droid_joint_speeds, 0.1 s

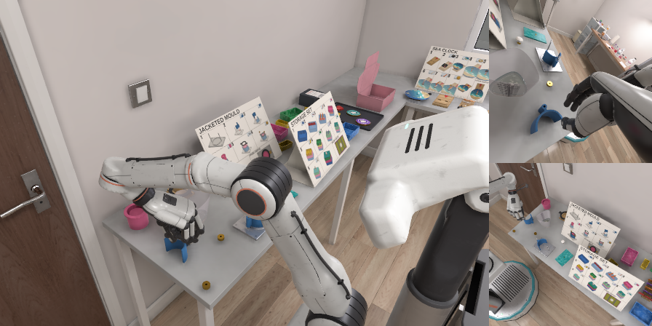R joints -11 27 82 -64 129 104, 561 8 111, 0 0 -100, -75 -66 0, 26, tips 21 43 176, 34 90 178, 8 90 178, -14 57 94, -31 55 85. Torso joints 368. Base. Camera -31 475 879, 50 -66 -56, -80 -61 1

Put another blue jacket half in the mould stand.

[0.04, 0.04, 0.03, 0.06, -0.12, 0.07, 0.81, 0.000, 0.000, 0.000, 0.000, 0.000, 0.000, 0.000, 0.000, 0.000, 0.000, 0.000, 0.000, 0.000, 0.000, 0.000, -0.001, 0.000, 0.000, 0.00]
